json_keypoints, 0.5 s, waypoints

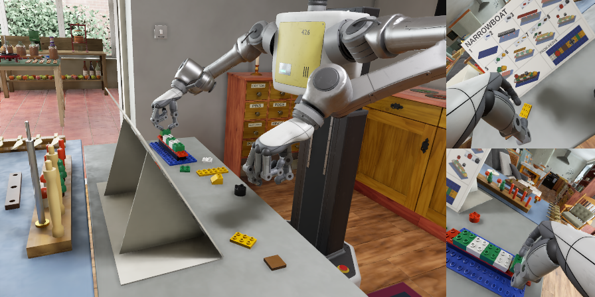R 533 -215 72, 2 14 -99, 100 -7 1, 8, tips 17 34 123, 18 67 124, 7 48 68, -11 46 61. L 550 379 114, 0 0 -100, -98 20 0, 16, tips 16 -28 123, 17 -74 124, 6 -47 80, -11 -43 71. Base. Camera 985 863 414, -52 -79 -33, -85 53 5
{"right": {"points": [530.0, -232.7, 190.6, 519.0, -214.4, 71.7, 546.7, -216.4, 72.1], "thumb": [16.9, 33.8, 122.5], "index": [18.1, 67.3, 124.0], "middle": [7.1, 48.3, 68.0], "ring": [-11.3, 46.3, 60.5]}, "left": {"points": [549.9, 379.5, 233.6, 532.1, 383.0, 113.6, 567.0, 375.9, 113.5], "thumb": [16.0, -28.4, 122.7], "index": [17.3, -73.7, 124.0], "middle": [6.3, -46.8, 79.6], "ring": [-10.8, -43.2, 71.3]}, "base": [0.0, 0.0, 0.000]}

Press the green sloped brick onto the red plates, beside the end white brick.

{"right": {"points": [528.9, -229.5, 180.4, 522.8, -212.0, 61.4, 542.7, -213.4, 61.9], "thumb": [16.9, 39.9, 120.5], "index": [19.1, 61.2, 121.3], "middle": [7.1, 48.2, 68.3], "ring": [-11.2, 46.0, 61.0]}, "left": {"points": [549.6, 379.9, 233.5, 532.1, 383.1, 113.5, 567.0, 376.1, 113.5], "thumb": [15.5, -28.6, 122.7], "index": [17.2, -73.6, 124.2], "middle": [6.3, -47.0, 80.0], "ring": [-10.8, -43.2, 71.4]}, "base": [0.0, 0.1, 0.000]}
